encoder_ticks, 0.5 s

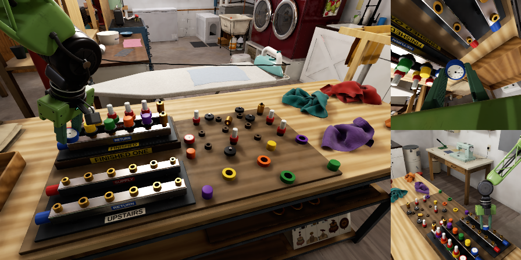R joints -4 17 122 34 43 -106, 645 140 1044, 3 39 -92, -100 8 1, 38. Torso joints 552. Base. Camera 302 -268 1367, 79 17 -59, 21 -98 0
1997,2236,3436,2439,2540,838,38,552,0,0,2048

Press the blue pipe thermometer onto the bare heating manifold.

1939,2191,3532,2268,2383,1339,28,552,0,0,2048
